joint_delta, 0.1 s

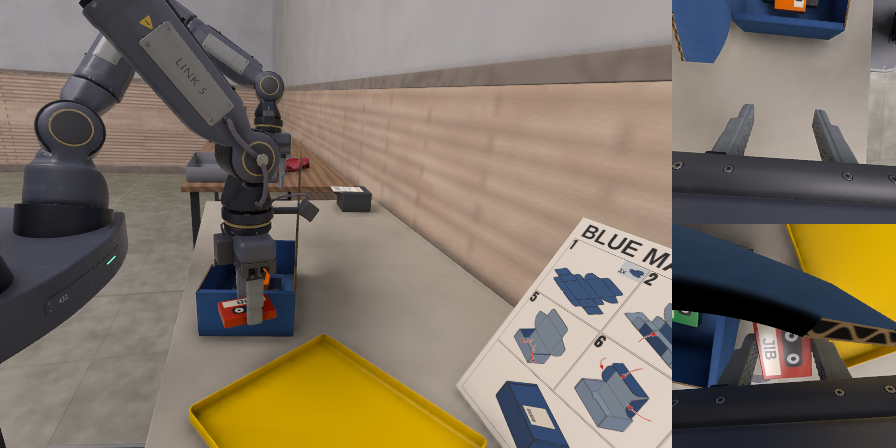R joints -24 44 -11 104 -19 40 8, 450 -96 99, 0 0 -100, 38 -93 0, 51. L joints 31 21 18 99 -17 59 -95, 434 315 192, 0 -21 -98, -100 0 1, 58. Torso joints 549. Base. Camera 524 -588 397, 9 94 -32, 100 -8 6

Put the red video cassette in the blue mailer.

R444503494494522518576497 L501499500501500500499500 B500500500
